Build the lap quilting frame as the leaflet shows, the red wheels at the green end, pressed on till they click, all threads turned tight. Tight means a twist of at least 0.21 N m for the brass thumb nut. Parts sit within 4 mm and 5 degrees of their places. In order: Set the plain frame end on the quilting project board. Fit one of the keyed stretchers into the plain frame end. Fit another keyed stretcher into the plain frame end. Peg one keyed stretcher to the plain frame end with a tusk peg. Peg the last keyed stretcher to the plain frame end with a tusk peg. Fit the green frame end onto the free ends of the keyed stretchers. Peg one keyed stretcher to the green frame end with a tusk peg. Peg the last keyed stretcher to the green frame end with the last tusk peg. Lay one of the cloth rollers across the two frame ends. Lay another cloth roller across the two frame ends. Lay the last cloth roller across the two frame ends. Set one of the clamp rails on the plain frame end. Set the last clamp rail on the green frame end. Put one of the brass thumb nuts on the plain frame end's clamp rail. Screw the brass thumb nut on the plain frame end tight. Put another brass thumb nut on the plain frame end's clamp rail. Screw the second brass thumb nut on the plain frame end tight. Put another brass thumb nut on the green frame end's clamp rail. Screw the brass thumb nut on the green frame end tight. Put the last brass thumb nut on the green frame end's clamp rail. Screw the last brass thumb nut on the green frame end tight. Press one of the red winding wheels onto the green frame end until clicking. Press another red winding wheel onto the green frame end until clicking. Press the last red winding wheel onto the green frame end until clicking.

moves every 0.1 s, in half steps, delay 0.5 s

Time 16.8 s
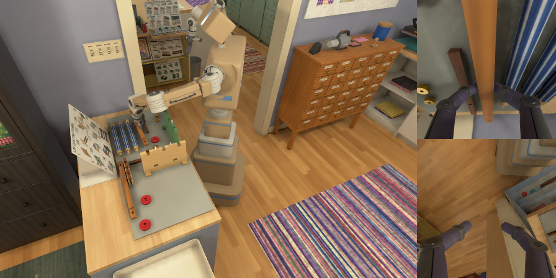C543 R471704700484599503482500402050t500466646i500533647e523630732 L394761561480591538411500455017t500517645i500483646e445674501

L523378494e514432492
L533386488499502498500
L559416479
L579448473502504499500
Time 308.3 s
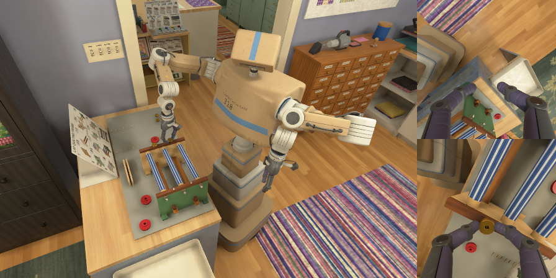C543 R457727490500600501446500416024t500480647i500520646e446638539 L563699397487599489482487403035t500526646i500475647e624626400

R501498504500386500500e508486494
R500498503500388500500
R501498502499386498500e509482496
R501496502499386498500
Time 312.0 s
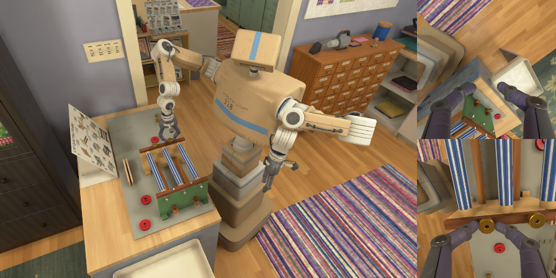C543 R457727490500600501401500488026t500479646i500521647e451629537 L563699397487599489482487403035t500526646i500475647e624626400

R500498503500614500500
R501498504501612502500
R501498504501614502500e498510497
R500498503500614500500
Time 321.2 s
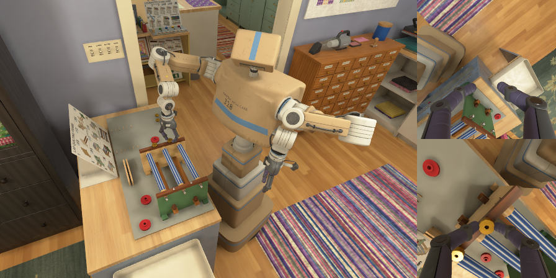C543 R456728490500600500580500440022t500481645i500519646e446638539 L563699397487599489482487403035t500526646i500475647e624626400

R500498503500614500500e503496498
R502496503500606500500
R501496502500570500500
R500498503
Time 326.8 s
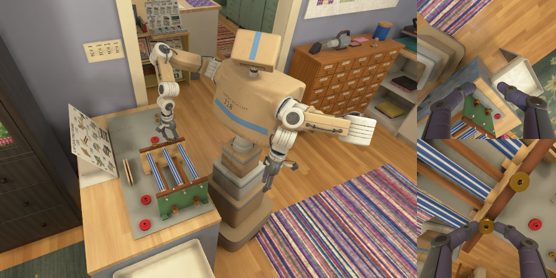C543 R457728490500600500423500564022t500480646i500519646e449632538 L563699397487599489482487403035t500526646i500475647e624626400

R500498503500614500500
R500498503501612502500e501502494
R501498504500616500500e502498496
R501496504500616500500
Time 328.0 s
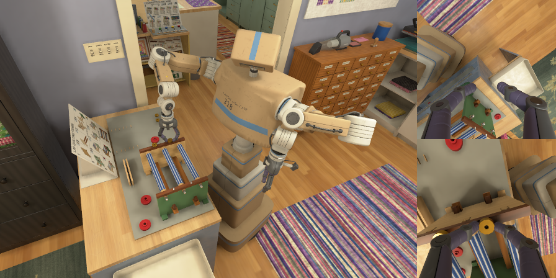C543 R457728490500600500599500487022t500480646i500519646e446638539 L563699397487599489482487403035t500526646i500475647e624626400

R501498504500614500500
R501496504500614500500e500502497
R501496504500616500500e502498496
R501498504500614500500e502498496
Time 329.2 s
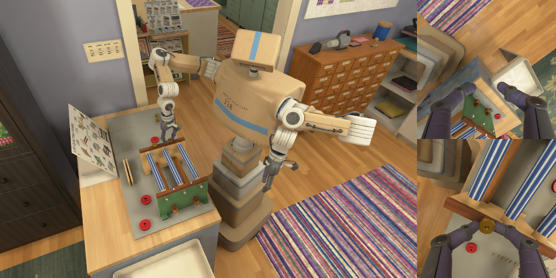C543 R456728490500600501435501424022t500481646i500519646e446639539 L563699397487599489482487403035t500526646i500475647e624626400

R501498504499412498500t500497500i500503500e506488498
R502498503500392500500t500496500i500505500
R501498502500388500500
R501498502500388500500
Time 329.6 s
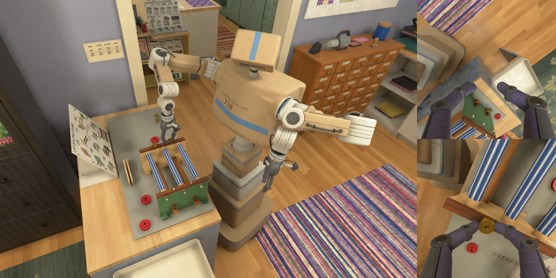C543 R456728490500600500436500423023t500480646i500519647e446639539 L563699397487599489482487403035t500526646i500475647e624626400

R500498503500386500500t500499500e508482497
R501498504500384500500t500499500
R500496503500384500500
R500498503500386500500t500499500e510486493
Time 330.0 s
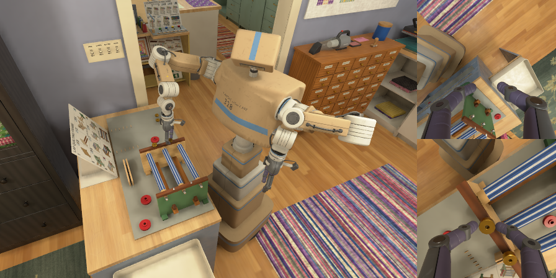C543 R457728490500600501493501400030t500477646i500523647e447636539 L563699397487599489482487403035t500526646i500475647e624626400

R501498502499388498500
R502498503499388498500
R501496504500386500500
R500498503500384500500e502498496
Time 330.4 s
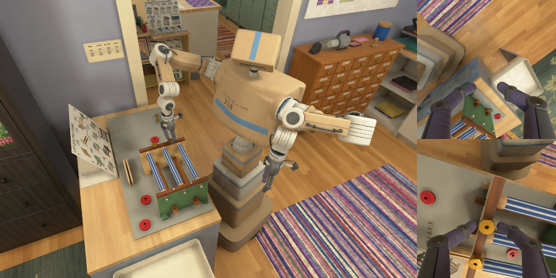C543 R457728490500600501577501436034t500475646i500525647e448633538 L563699397487599489482487403035t500526646i500475647e624626400

R500498503500384500500
R500498503500386500500e497506500
R502498503498388501500
R501498504499384498500e497504502
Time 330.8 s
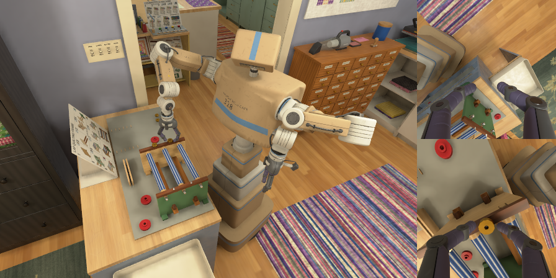C543 R457728490500600500600500501034t500474646i500525647e450631538 L563699397487599489482487403035t500526646i500475647e624626400

R500498503500386500500
R500498503500388500500
R501498502500384500500e499504498
R501496502499384498500
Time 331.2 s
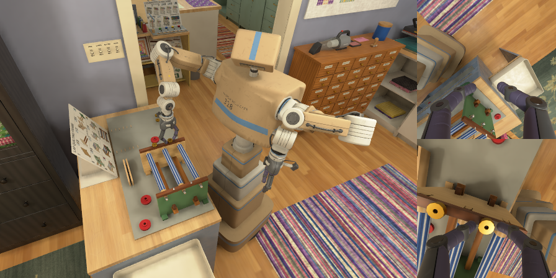C543 R456728490500600501567500574034t500474646i500525647e450630537 L563699397487599489482487403035t500526646i500475647e624626400

R500498503499386498500
R501498504498386501500e499504498
R502498503498386501500
R501498502500386500500e499502498
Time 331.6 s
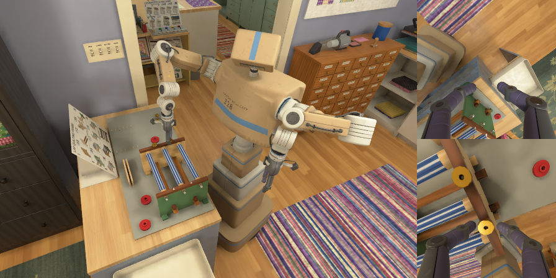C543 R456728490500600501491499600034t500474646i500525647e450629537 L563699397487599489482487403035t500526646i500475647e624626400

R500496503500392500500e499504498
R500498503500432500500
R501498504500474500500
hold
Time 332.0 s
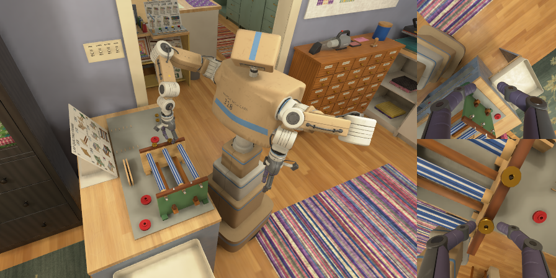C543 R457728490500600500415500552034t500474646i500525647e450630538 L563699397487599489482487403035t500526646i500475647e624626400

hold
R500498503500500500500t500505500i500494500
hold
Rt500505500
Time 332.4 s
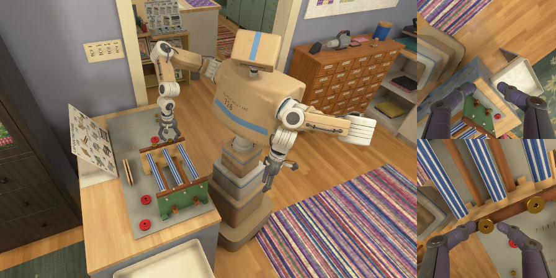C543 R456728490500600500400500504034t500474646i500525647e450630538 L563699397487599489482487403035t500526646i500475647e624626400

Rt500505500i500494500
Rt500499500i500497500
Rt500506498i500490497
Rt500512495i500482492
Rt500518493i500476489
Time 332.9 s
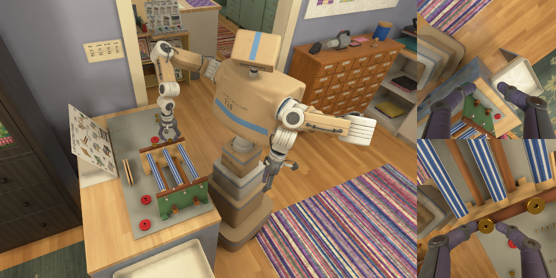C543 R456728490500600500400500503027t500478646i500522647e450630538 L563699397487599489482487403035t500526646i500475647e624626400

R502498503500508500500
R502498503500546500500i500477490
R502498503500586500500
R501498502500606500500
R500496503498612501500
R500498503498614501500
R500498503500616500500e494512499
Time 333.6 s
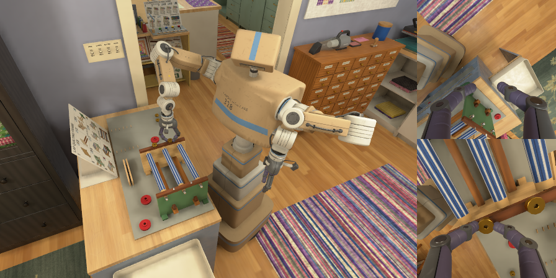C543 R456728490500600501400500509021t500480646i500518646e450631538 L563699397487599489482487403035t500526646i500475647e624626400

R500498503500614500500
R500498503500612500500
R500496503500612500500
R500498503500612500500
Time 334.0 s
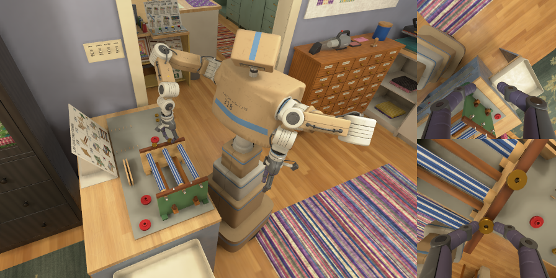C543 R457728490500600500434500575021t500480646i500518646e447635539 L563699397487599489482487403035t500526646i500475647e624626400

R500498503501612502500e500502497
R500496503501612502500e503492498
R500496503500612500500
R500498503500608500500e500500497
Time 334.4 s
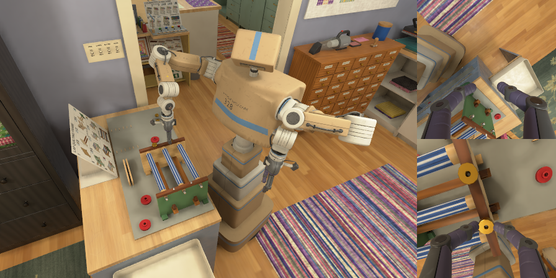C543 R457728490500600500501500600021t500480646i500518646e446636539 L563699397487599489482487403035t500526646i500475647e624626400

R499498506500594500500e505492496
R501496504500576500500
R501498504500566500500
R501498504500562500500
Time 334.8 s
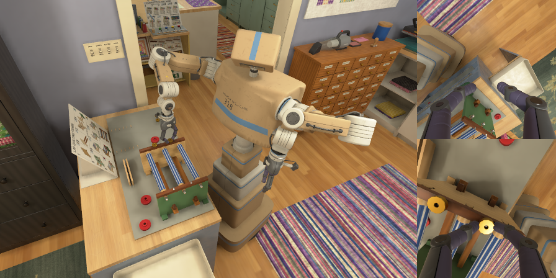C543 R457728490500600500573500568021t500480646i500518646e446638539 L563699397487599489482487403035t500526646i500475647e624626400

R501496504500562500500e499504498
R501498504500564500500e505490496
R501498504500562500500
R501496504500564500500
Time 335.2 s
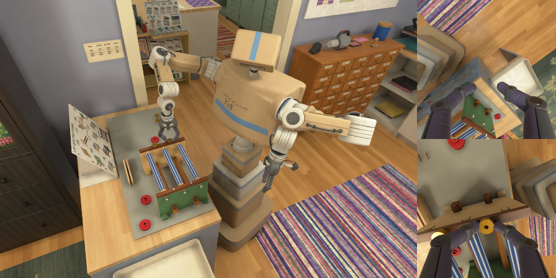C543 R457728490500600500600500506021t500481646i500518646e446637539 L563699397487599489482487403035t500526646i500475647e624626400

R500498503500562500500
R501498504500562500500
R501496504500564500500e504496495
R501498504500564500500e508486494
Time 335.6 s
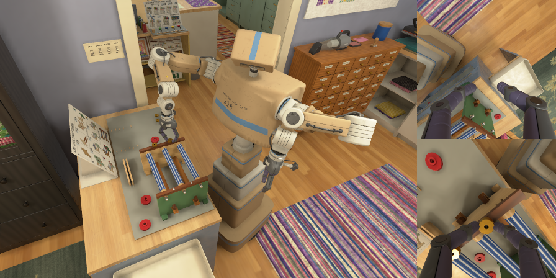C543 R457728490500600500590500457021t500481646i500518646e446637539 L563699397487599489482487403035t500526646i500475647e624626400

R502498503500562500500
R502496503500562500500
R501496504500564500500
R501498504500562500500
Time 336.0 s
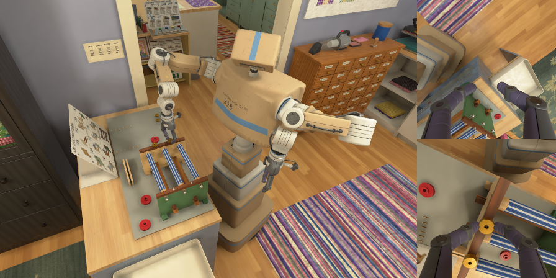C543 R456728490500600500562500421021t500481646i500518646e446638539 L563699397487599489482487403035t500526646i500475647e624626400

R501498504500546500500e502498496
R502496503500478500500e502498496
hold
hold
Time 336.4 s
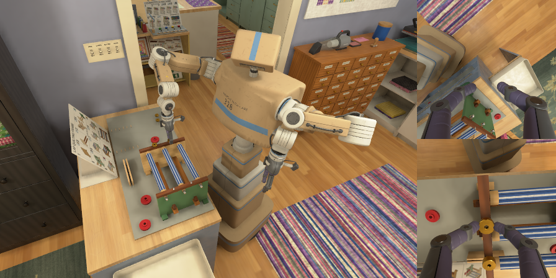C543 R456728490500600500520500402021t500481646i500518647e446638539 L563699397487599489482487403035t500526646i500475647e624626400

hold
hold
R501500504500514500500t500523489i500465481
R501502504500530500500t500528485i500458474e502498496
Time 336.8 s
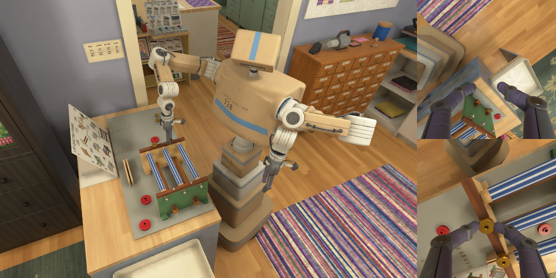C543 R457728490500600500506500400021t500481646i500519647e446638539 L563699397487599489482487403035t500526646i500475647e624626400

R501502502500536500500t500529485i500457474e505490496
R501502502500538500500
R501502504500538500500
R500502503500536500500
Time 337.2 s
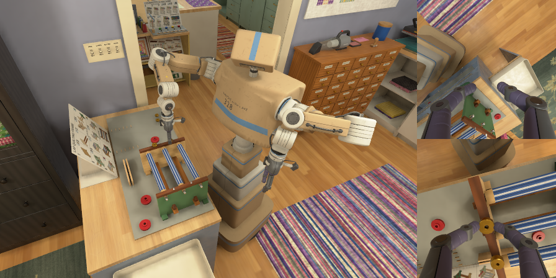C543 R456728490500600500510500400021t500481645i500519646e446639539 L563699397487599489482487403035t500526646i500475647e624626400

R501502502500524500500
hold
hold
R500498503500500500500
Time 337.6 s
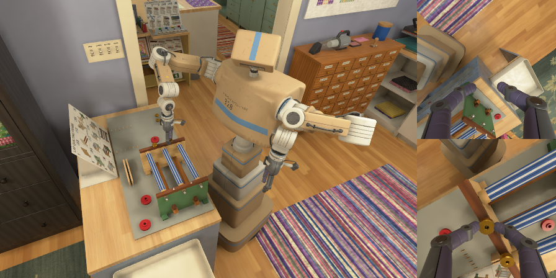C543 R456728490500600500483500401021t500482645i500519646e446638539 L563699397487599489482487403035t500526646i500475647e624626400

hold
hold
hold
R500498503500500500500
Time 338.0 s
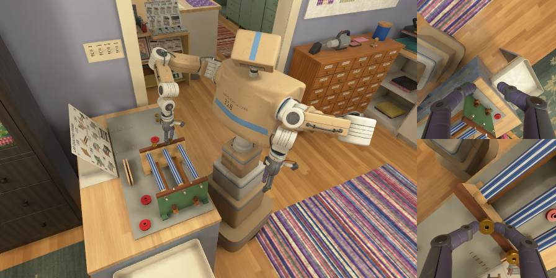C543 R457728490500600500474500403021t500481645i500518646e446638539 L563699397487599489482487403035t500526646i500475647e624626400

hold
hold
hold
Rt500527486i500459475
Rt500514495i500478491
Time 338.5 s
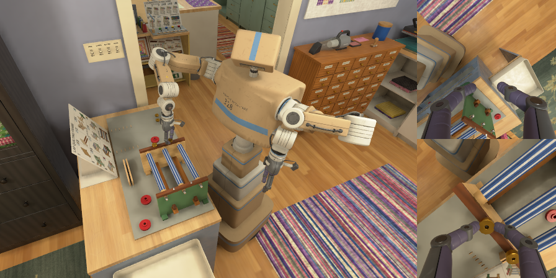C543 R456728490500600500475500403021t500481645i500518646e446638539 L563699397487599489482487403035t500526646i500475647e624626400

Rt500499500i500500501
Rt500498500i500502500
Rt500496500i500504500
Rt500491500i500510499
R502498503t500490500i500510499
Rt500494500i500507500
Rt500499500i500502500
R501486502500502500500
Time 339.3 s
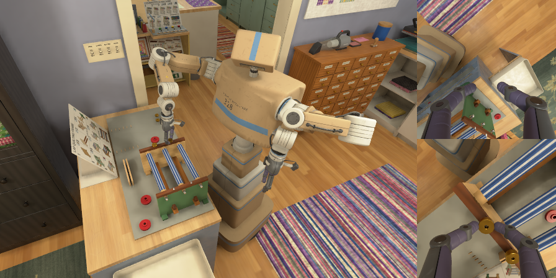C543 R456728490500600500475500403026t500479646i500521647e446638539 L563699397487599489482487403035t500526646i500475647e624626400

R501466504500504500500
R493460515500494500500e507466517
R482468530499476498500e505462534
R469488549499460498500
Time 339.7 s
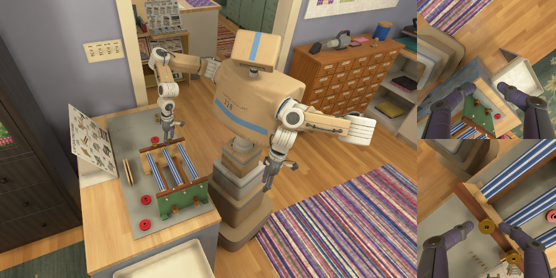C543 R456728490500600500475500403044t500470646i500530646e446638539 L563699397487599489482487403035t500526646i500475647e624626400

R457510563500448500500
R450522571500442500500
R451526575500440500500
R453526571500442500500
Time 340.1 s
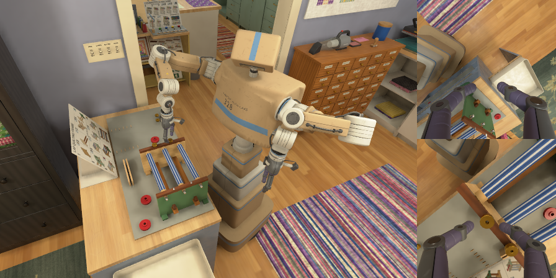C543 R456723491500600500475500403042t500471646i500529646e447635541 L563699397487599489482487403035t500526646i500475647e624626400

R458524565501446502500
R466518552501456502500
R475512540501468502500
R486506525501482502500
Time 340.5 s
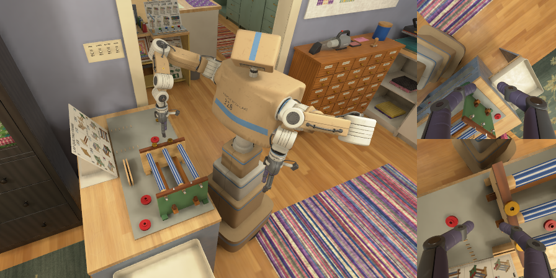C543 R446725505501600500516500401042t500471646i500529646e443634557 L562699397487599489482487403035t500526646i500475647e624626400

R495500511500492500500
hold
hold
R503498500
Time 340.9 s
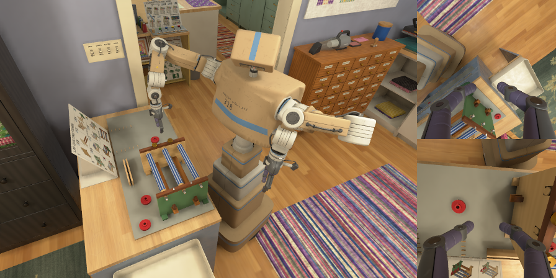C543 R438730517501600500549500413042t500471646i500529646e442637566 L562699397487599489482487403035t500526646i500475647e624626400

hold
hold
R503498500
hold
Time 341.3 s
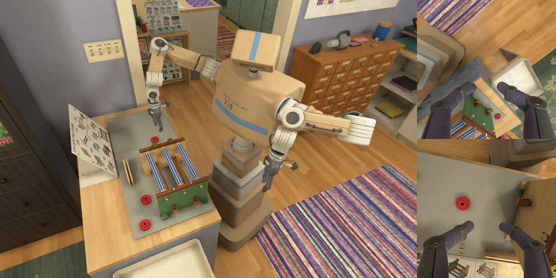C543 R436731519501600500554500416042t500471646i500529646e441638568 L562699397487599489482487403035t500526646i500475647e624626400

R503498500
hold
hold
B500499498
B502496489
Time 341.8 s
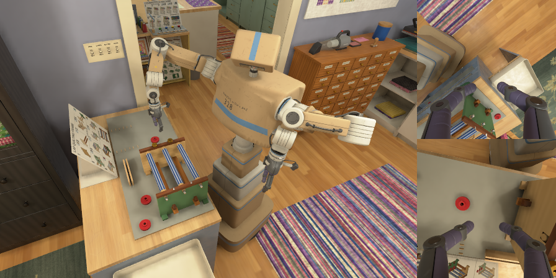C543 R436731519501600500554500416042t500471646i500529646e441638567 L562699397487599489482487403035t500526646i500475647e624626400

B504491473
B507485456
B509480443
B510477435
B509476434
B508479441
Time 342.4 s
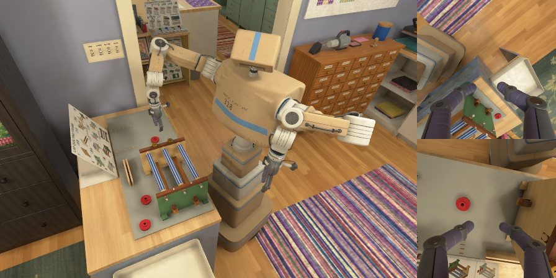C543 R436731520500600500553500415042t500471646i500529646e441638569 L561699397487599489481487403035t500526646i500475647e622626399

B507483451
B505489468
R505496496501500502500 B503495486
hold
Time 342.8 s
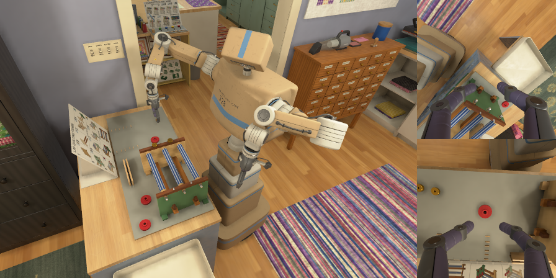C543 R430731544501600500539500408042t500471646i500529646e443638591 L534699403486599491466487407035t500526646i500475647e595626395

hold
hold
hold
R500498503
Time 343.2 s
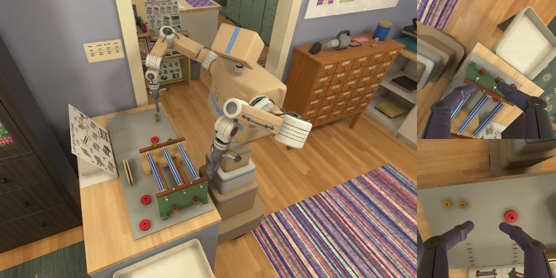C543 R428731567501600500525500403042t500471646i500529646e449638611 L510698413485599493453486413035t500526646i500475647e570626395

hold
hold
hold
R496516522500484500500
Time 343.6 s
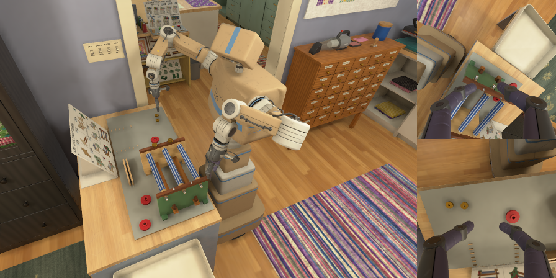C543 R429731566500600500525500403042t500471646i500529646e448638611 L511699412484599493453487413035t500526646i500475647e570626395

R488538545500468500500e500538530
R481558566500454500500e502558548
R478566578500446500500e508562551
R477570584500440500500e511560546
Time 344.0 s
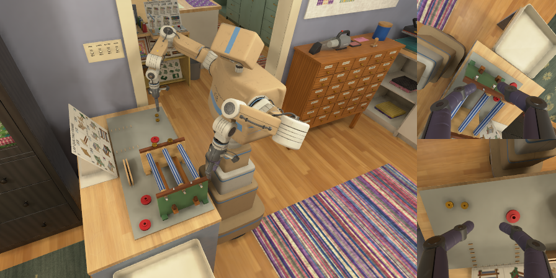C543 R429731566500600500525500403042t500471646i500529646e448638611 L511699412485599493453487413035t500526646i500475647e570626395

R477572584500440503500e514556539
R478568578500442503500e513552532
R479560570500448503500e512546526
R484544553501460502500e507534513
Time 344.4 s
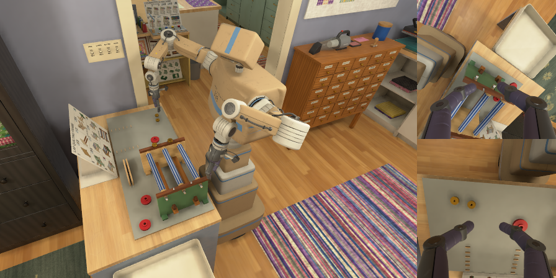C543 R425742578501600500553500415042t500471646i500529646e449648619 L511699412484599493453487413035t500526646i500475647e570626395

R490528537501472502500
R496512518
hold
R503498500
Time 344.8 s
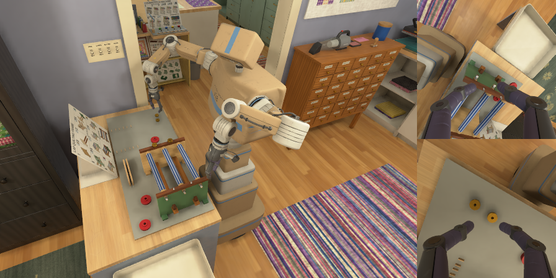C543 R420755593501600500580499440042t500471646i500529646e452656626 L511698412484599493453486413035t500526646i500475647e570626395

hold
R503500500500498500500
R502518499
R502538499
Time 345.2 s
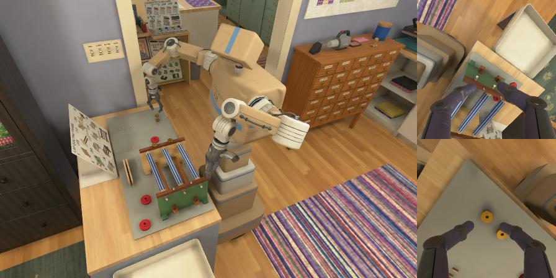C543 R418761600500600500589500454042t500471646i500529646e453661628 L511698412484599493453486413035t500526646i500475647e570626395

R503546498
R502540499
R503524500
hold
hold
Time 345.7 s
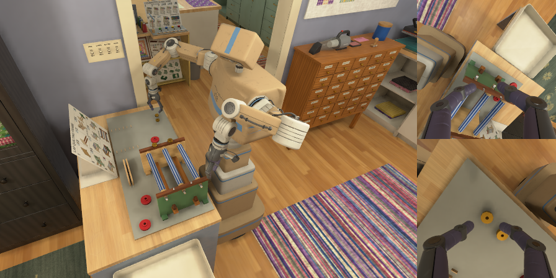C543 R418764600500600500589500455042t500471646i500529646e452663627 L511699412485599493453486413035t500526646i500475647e570626395

hold
hold
hold
R502496499
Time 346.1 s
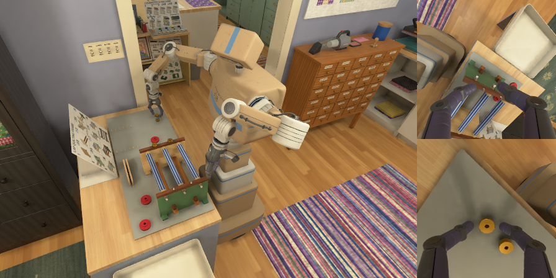C543 R418772600501600500589500455042t500471646i500529646e451666625 L510699412485599493453486413035t500526646i500475647e570626395

hold
R502496499
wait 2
Rt500504500i500496500
hold
Rt500504500i500496500
Rt500504500i500496500
Rt500504500i500496500
